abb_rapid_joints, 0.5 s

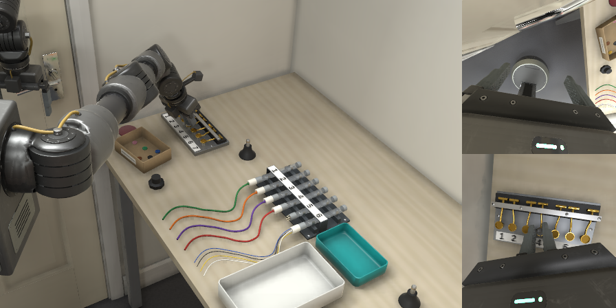R joints 80 11 -128 19 -50 11 -30, 769 -398 43, 36 -25 -90, -57 -82 0, 14. L joints 103 -3 -99 78 -83 14 171, 531 -7 219, 0 0 -100, 0 -100 0, 110. Torso joints 756. Camera -771 -594 1156, 78 4 -62, 7 -100 3
T_ROB_R: MoveAbsJ [80.4,10.7,-127.8,18.7,-49.7,11.1,-30.4], vmax, fine, tool0;
T_ROB_R: g_MoveTo 14.1;
T_ROB_L: MoveAbsJ [102.8,-2.8,-98.8,78.0,-83.5,14.5,170.5], vmax, fine, tool0;
T_ROB_L: g_MoveTo 110.0;
Set_torso [756.1];

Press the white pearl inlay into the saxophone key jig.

T_ROB_R: MoveAbsJ [83.0,15.7,-115.5,27.7,-54.8,-0.4,-35.2], vmax, fine, tool0;
T_ROB_R: g_MoveTo 26.6;
T_ROB_L: MoveAbsJ [102.7,-2.8,-98.8,78.1,-83.4,14.3,170.7], vmax, fine, tool0;
Set_torso [757.7];
